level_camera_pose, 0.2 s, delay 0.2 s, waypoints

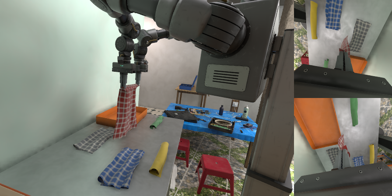R -50 129 1030, 0 100 -1, 96 0 -29, 2. L -115 128 820, 0 100 1, -95 0 30, 2. Base. Camera 452, 2 21 98, 100 -8 0
R487532507500600499596500471002 L471532455500600501405500530002 B500500500

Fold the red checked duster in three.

R491536507500600500595500470000 L475536453500600500405500530002 B500500499
